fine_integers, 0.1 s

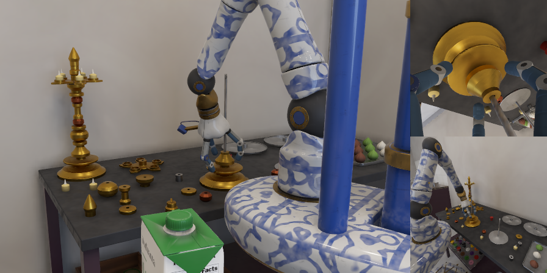R 399 -121 80, 0 -37 -93, 1 -93 37, 80, tips 0 -48 147, 42 24 147, -42 24 147. Base. Camera -339 850 443, 62 -75 -24, -77 -64 0
39851,-12077,8026,27667,90,-18,8032,0,-4778,14692,4195,2406,14668,-4182,2425,14658,0,0,0

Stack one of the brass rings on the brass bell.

39825,-11959,8459,27667,86,-23,7991,0,-4788,14692,4262,2420,14659,-4245,2437,14653,-7,4,1
